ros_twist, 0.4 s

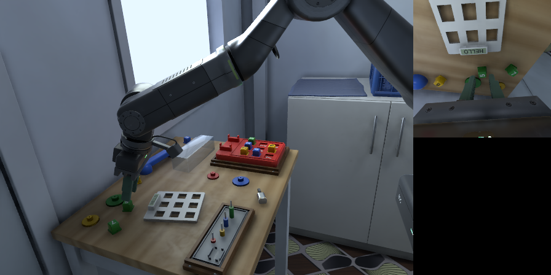R 778 162 52, 31 7 -95, -22 98 0, 28. Camera 372 647 430, 35 -85 -39, -94 -34 -8

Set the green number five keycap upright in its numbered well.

twist: {linear: {x: 0.019, y: 0.004, z: -0.060}, angular: {x: 0.00, y: 0.00, z: 0.00}}
gripper: {position: 0.028}
